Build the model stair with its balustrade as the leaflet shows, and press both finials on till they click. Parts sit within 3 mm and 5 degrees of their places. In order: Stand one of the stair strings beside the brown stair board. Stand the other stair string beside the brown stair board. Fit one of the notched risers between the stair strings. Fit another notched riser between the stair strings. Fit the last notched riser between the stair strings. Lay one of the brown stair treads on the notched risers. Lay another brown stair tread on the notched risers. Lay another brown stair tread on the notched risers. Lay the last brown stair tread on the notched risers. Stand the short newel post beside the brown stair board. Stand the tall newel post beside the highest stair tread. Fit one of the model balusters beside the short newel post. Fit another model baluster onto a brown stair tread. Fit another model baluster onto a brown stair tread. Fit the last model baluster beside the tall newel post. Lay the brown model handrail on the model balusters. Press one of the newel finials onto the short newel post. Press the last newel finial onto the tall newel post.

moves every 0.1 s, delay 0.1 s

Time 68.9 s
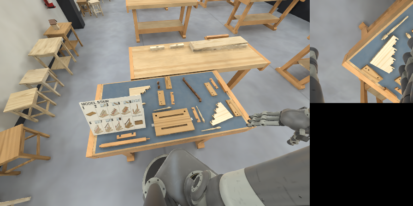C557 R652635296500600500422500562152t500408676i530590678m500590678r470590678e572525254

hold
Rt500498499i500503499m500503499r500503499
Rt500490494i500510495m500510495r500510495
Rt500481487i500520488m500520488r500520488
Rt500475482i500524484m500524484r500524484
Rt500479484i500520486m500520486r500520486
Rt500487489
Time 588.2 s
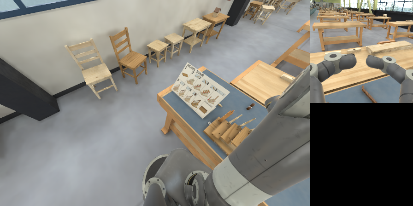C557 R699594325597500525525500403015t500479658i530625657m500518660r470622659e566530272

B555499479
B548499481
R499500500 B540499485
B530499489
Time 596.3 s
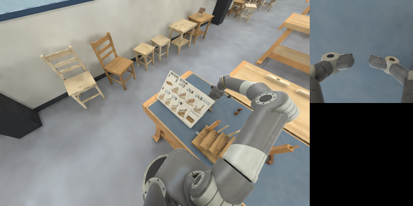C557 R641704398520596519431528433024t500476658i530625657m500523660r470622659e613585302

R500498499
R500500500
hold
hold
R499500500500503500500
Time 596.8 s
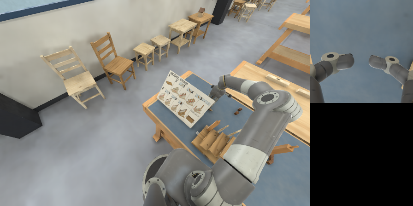C557 R641703398520596519431528433024t500476658i530625657m500523660r470622659e613585301

R497500500500507501500
R495499500499513501500
R493499500499519501500
R490499501499525502500
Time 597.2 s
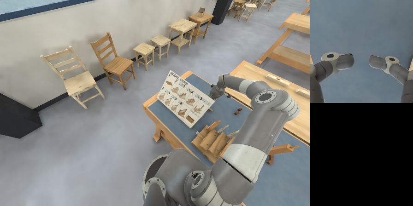C557 R639702398522596515422527444024t500476658i530625657m500523660r470622659e609585305

R489499500499529502500
R489499500499531503500
R488499500499532503500
R488499500499532503500
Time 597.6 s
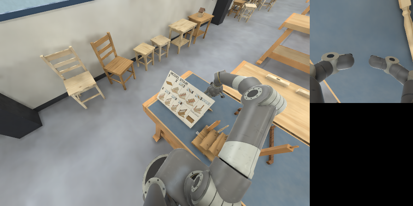C557 R634702398522597505404522484024t500476658i530625657m500523660r470622659e603587310

R488498500499532503500
R489498500500532503500e492511509
R489499499500532502500e494511507
R489499499501532502500
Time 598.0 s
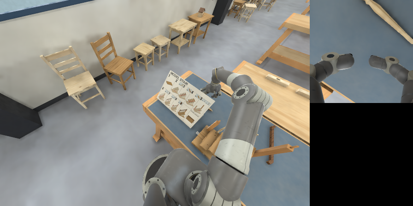C557 R629701397517598494407518533024t500476658i530625657m500523660r470622659e599591314

R489499500501532503500
R489499499501532503500
R489499499502532502500
R489498499502530501500
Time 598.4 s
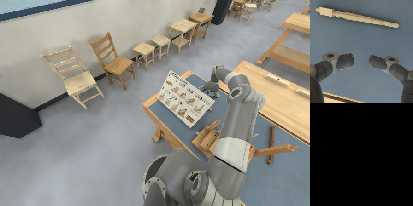C557 R624701397509599490434514574024t500476658i530625657m500523660r470622659e597593316

R489499499502528502500
R489499499503530502500
R490499499503532501500
R489498498503532501500
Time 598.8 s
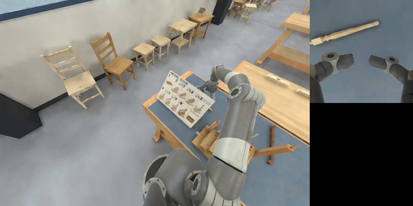C557 R619700397503600491475509596024t500476658i530625657m500523660r470622659e596590315

R488499498503532500500
R489499498503532500500
R488499499503532500500e499488496
R489499499503531500500
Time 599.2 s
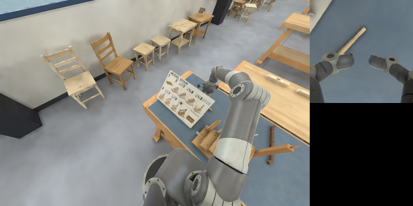C557 R614700396499600495524505597024t500476658i530625657m500523660r470622659e595585314

R489500498502530499500
R490502498502526499500
R491505500502521499500
R495507500501515499500
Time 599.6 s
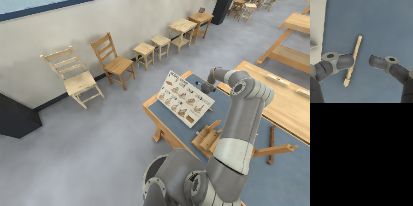C557 R609701396499600499563501578024t500476658i530625657m500523660r470622659e592580314

R497508499501509500500
R498507499501504500500
R499505500500501500500
R499503500
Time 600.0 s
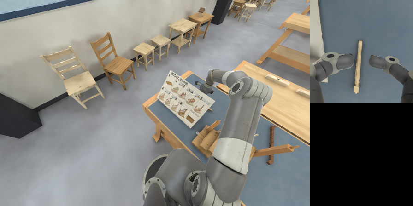C557 R608704396500600500572500569024t500476658i530625657m500523660r470622659e591581315

R500501500
hold
hold
hold
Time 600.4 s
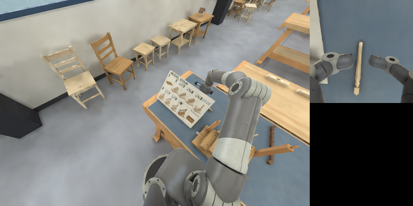C557 R608705396500600500572500570024t500476658i530625657m500523660r470622659e591581315

hold
R501503500500501500500
R501507499500502500500
R501512499500502500500
R501515499500502500500
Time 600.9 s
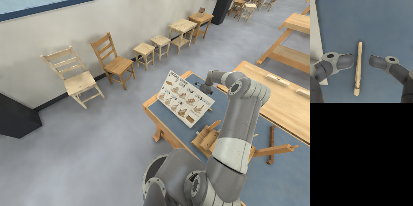C557 R608707396500600500573500568024t500476658i530625657m500523660r470622659e591583315

R500516499
R500514500
R500512500
R500511500
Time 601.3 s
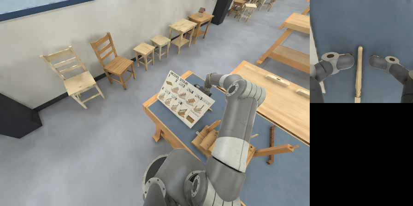C557 R608713396500600500574500567024t500476658i530625657m500523660r470622659e592588317

R500507500
R500503500
hold
R500501499
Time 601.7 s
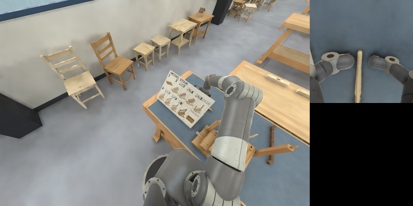C557 R608716396500600500574500567023t500476658i530625657m500523660r470622659e592589317

hold
Rt500499500
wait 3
Rm500500501
Rt500504501m500496501r500502498
R500500500t500505500
Rm500495500
Rt500504500m500495500
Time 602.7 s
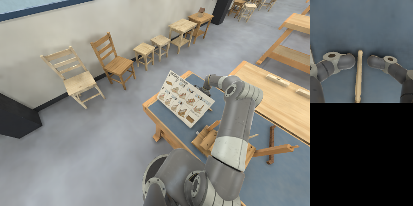C557 R608716396500600500574500567017t500479658i530625657m500519660r470622660e592589317

Rt500503500m500495500
Rt500503500m500495500
Rt500503500m500495500
Rt500504500m500495500
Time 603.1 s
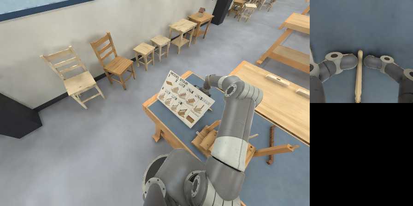C557 R608716396500600500574500567008t500482658i530625657m500513660r470622660e592589317

Rt500504500m500495500
R501500500t500504500m500495500
Rt500499500m500499500
Rt500501499i500498502m500497498r500502498
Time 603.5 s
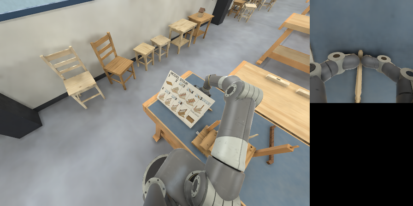C557 R608716396500600500574500567002t500485658i530625657m500510661r470621660e592589317

Rt500502498i500493506m500496497r500498502
Rr500495504
Rt500503498i500492506m500496498r500493505
Rt500503499i500492506r500493506
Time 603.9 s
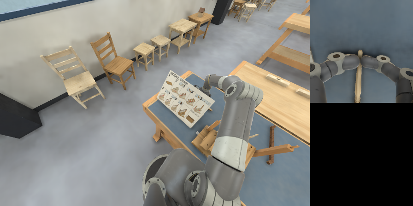C557 R608715396500600500574500567000t500485657i530619662m500509659r470618663e592589317

Ri500492506r500492506
R500500500500500500500i500492506r500492506
R499498499i500492505m500496498
R498497499499500501500i500492505r500494504
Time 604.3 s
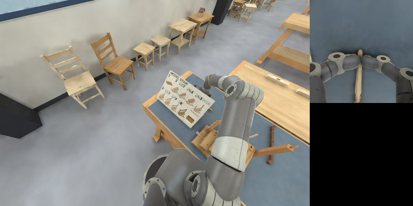C557 R608715396501600501574498567000t500485658i530612667m500509660r470613667e591587317

R498495499i500492505r500495503
R499492500i500492505r500496503
R500486500i500492504r500496503
R501480500
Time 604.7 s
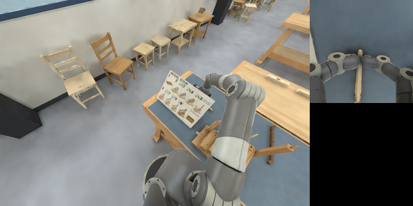C557 R608711396500600500574499567000t500485658i530603672m500509660r470608670e591585316

R500478500r500502499
R500480500
R500489500
hold
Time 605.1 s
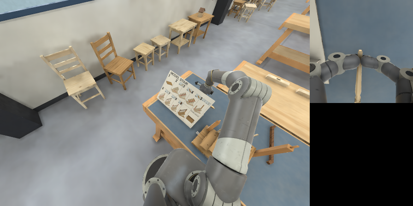C557 R608703396500600500574500567000t500485658i530600673m500509660r470609670e591580314

hold
R500500500
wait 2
R500496499500498500500
R500492498500494500500
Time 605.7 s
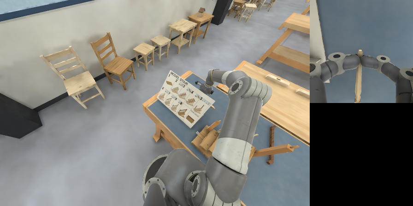C557 R608703396500600500574500568000t500485658i530600673m500509660r470609670e591580314

R500485496500489500500
R500479495500485500500
R501473494500480500500
R501468492499476500500
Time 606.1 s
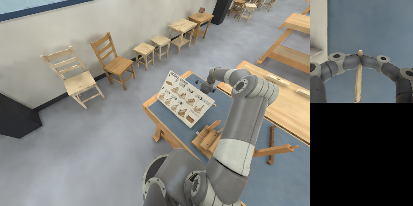C557 R608696394500600501559499581000t500485658i530600673m500509660r470609670e592573310

R501465492499474500500
R501465491499473500500
R501465491499473500500
R501465492500474501500
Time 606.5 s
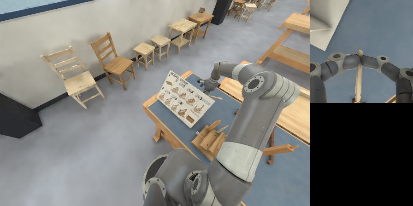C557 R608680390500600500522500598000t500485658i530600673m500509660r470609670e593564303

R501465492499474501500
R501465492499473500500
R500465492499473500500
R501465491499474500500
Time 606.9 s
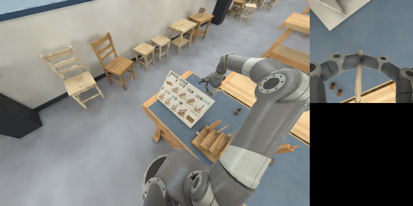C557 R609665387500600501480499598000t500485658i530600673m500509660r470609670e594556296

R501466492499474501500e504488485
R501466492499474501500e504490486
R502466492498474502500
R501466493497474502500
